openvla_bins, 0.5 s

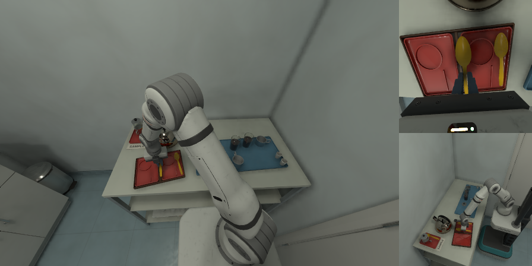R -225 175 759, 0 69 72, 97 -17 16, 9. Base. Camera 1571, 0 -69 -72

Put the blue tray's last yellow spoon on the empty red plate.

99 133 123 128 126 125 15 128 128 128
